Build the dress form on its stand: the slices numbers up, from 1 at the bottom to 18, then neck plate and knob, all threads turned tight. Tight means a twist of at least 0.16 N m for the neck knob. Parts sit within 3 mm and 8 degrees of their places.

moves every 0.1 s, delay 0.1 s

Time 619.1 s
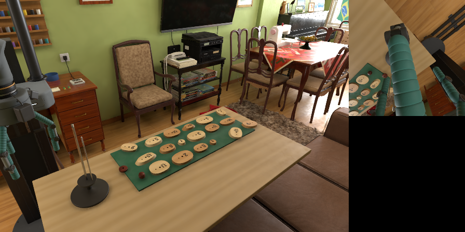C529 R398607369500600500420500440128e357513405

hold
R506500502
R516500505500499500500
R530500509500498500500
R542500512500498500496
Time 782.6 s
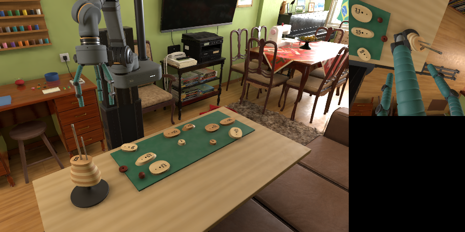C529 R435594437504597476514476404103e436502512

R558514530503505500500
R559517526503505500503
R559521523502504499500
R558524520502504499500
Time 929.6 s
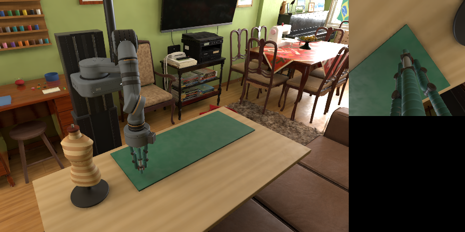C529 R463667429500600500425500433027e453546462

hold
hold
R495491499500496500500
R490480497500491500500
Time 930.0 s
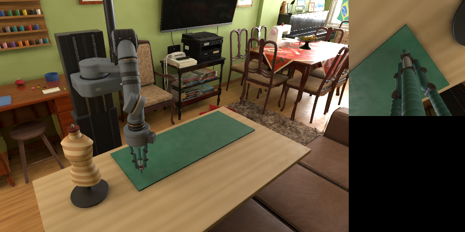C529 R463666428500600500427500432027e452545462

R483467494500486500500
R477457492500482500500
R473450490501479500500
R471446490501477501500
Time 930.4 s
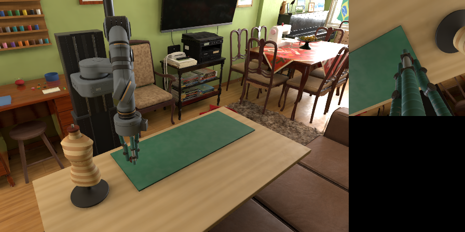C529 R454648424501600499447500415027e445531465

R470444490501476501500
R470444490501476500500
R471444490501476500500
R470444490501476501500
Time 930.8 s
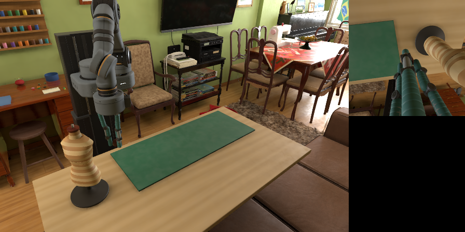C529 R441623419501600499481499402027e435518470

R470444490501476501500
R470445489501476500500
R467449488500476500500
R464456487500476500500
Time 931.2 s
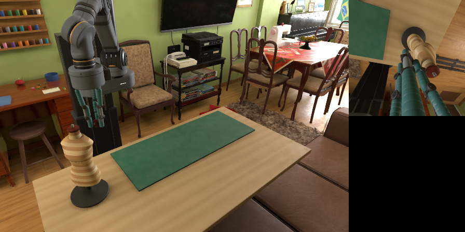C529 R428599414500600499518499402027e427511472

R463474486501479500500e481499488
R466493487501484500500
R477507491500490500500
R489512495
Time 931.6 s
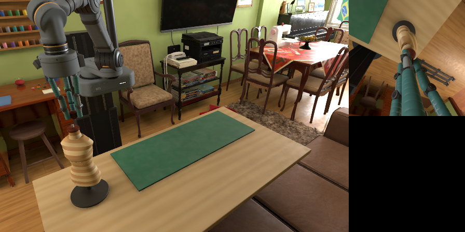C529 R414594409501600500542499409027e420511467

R496508498500499501500
hold
hold
hold
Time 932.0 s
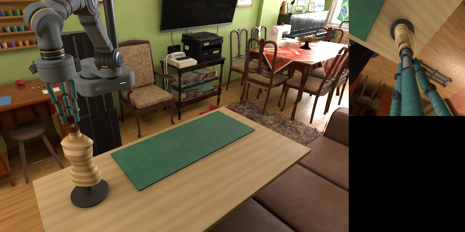C529 R413596408500600500542500409027e419512466

R499504501499500499500
R500507501498500498500
R500509501498500499500
R500509500499501500500
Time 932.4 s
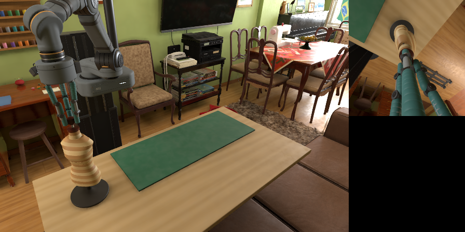C529 R413599408502600498543497410027e419511467

R500505500500511500500
R500502501501522500500
R500502501501535499500
R500502501501546498500
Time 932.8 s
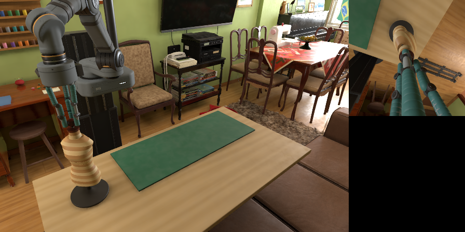C529 R413600408501600497512497401027e420512467

R500502501502553498500
R500502501502556497500
R500502501501557497500
R500502501501557498500
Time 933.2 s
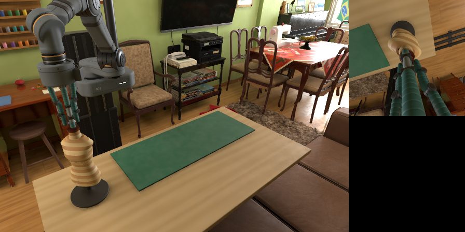C529 R413600408501600497436499423027e421513468

R500502501502557498500e502508498
R500502501502558497500
R500502501501557497500
R500502501501557498500
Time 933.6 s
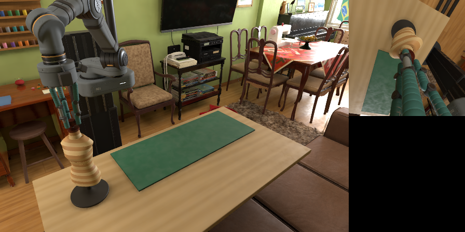C529 R413600408501600498400501499027e421515467

R500502501501557498500
R500502501501558498500
R500502500501558497500
R500502500500557498500
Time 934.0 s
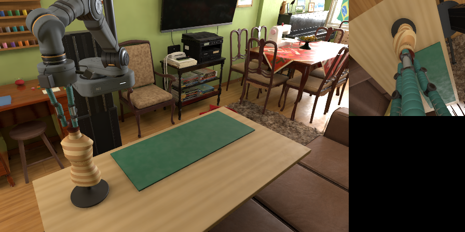C529 R413600408502600498434503575027e422517467

R500502500501557498500
R500502500501557498500e501507501
R500501500501557498500
R500501500501557498500
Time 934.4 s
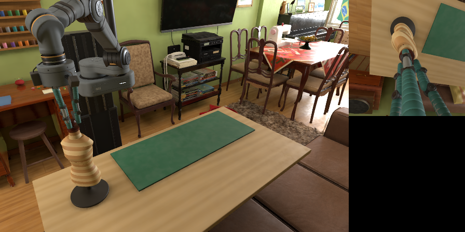C529 R413600408502600498514502599027e422519468

R500501500501557498500
R500501500501557498500
R500501500501556498500
R500501500501556498500
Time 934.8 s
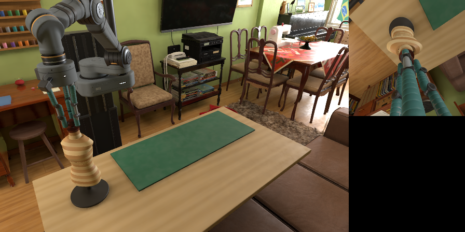C529 R413600408502600498584500554027e422520468

R500501500501554498500e500507501
R500501500501550499500
R499501500501540499500
R499501500501529500500
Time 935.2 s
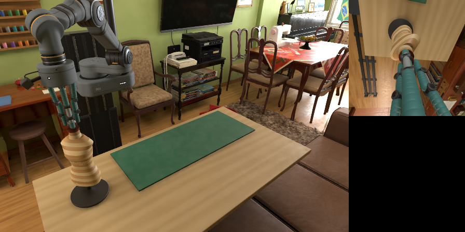C529 R413600408502600498599497484027e423522468

R499501500500516500500
R499501500500505500500
hold
hold
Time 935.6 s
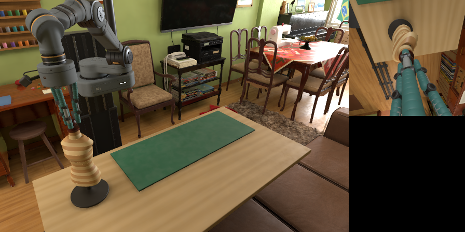C529 R413600408502600498595497470027e423523468

R499501500500499500510
hold
hold
hold
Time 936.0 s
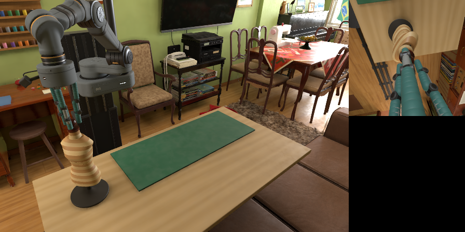C529 R413601408502600498595497470037e422523468

R501500500500494500500
R501500500500485501500
R500500500500473501500
R500500500499460501500
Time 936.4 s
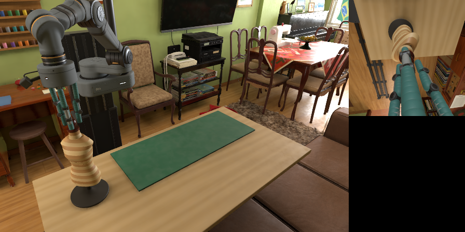C529 R413600408502600498600498493037e423522468

R500500500499452501500
R500500500499448501500
R500500500499446501500
R500500500499446501500e500500501
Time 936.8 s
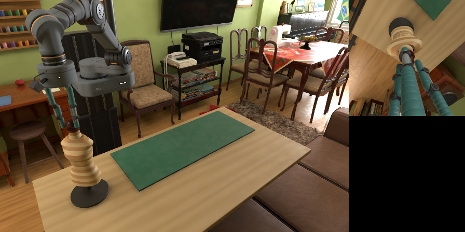C529 R413601408502600498576500565037e422520468

R500500500499446501500
R500500500499446501500
R499500500499446501500
R500500500499445501500
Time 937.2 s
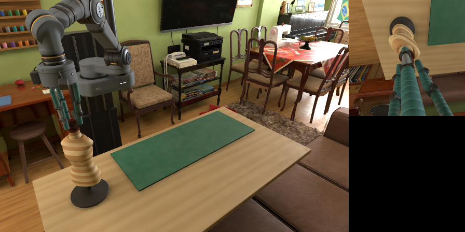C529 R413601408502600498504502600037e422519468

R500500500499446501500
R500500500499446502500
R500500500499446501500
R500500500499446501500
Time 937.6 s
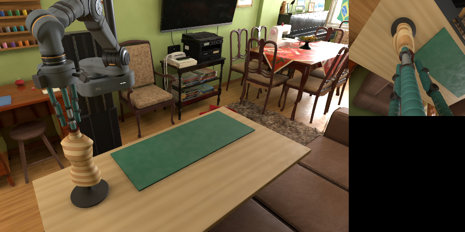C529 R413600408502600498429503571037e422517467

R500500500499446501500
R500500500499446501500
R500500500499446501500
R500500500499446501500e500500501
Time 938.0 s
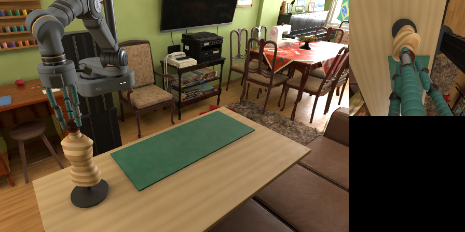C529 R413600408502600498400502496037e421515467

R500500500499446502500
R501500501499446502500
R500500500500446501500
R499500499500446501500
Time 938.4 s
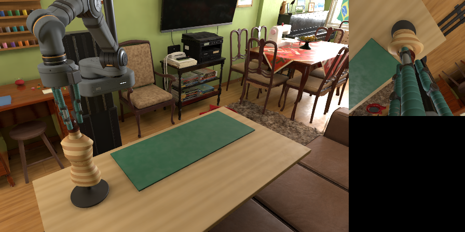C529 R413600408502600498436500423037e421514467

R499500499499446501500
R500500500499446501500
R501500501499447501500
R500500500499449501500
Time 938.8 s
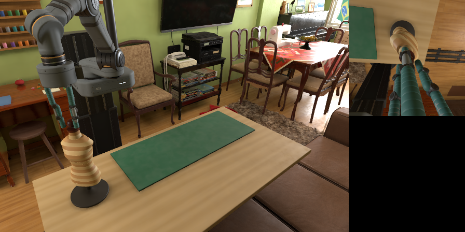C529 R413600408502600498512498401037e419512467

R499500500499456501485
R500500500499467501500
R500500500499479501500
R500500501500491500500
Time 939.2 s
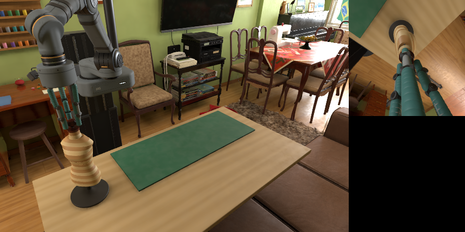C529 R413600408502600497560497420028e419511467

R499500500501504500500
R499500500501516500500
R499500500500528500494
R499500500500540499500e504505501
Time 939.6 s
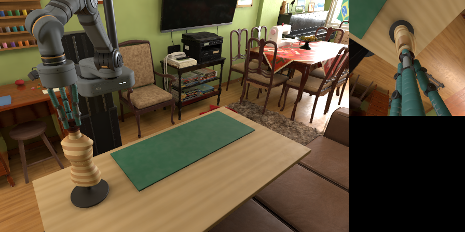C529 R413600408502600498542497409027e419511467

R499500500501549499500
R499500500501553499500
R499500500501554498500
R499500501501555498500
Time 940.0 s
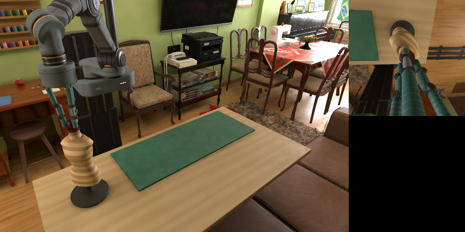C529 R413601408502600498466498406027e420513467

R499500501501555498500
R499500501501555498500
R499500501501555498500
R499500501501555498500
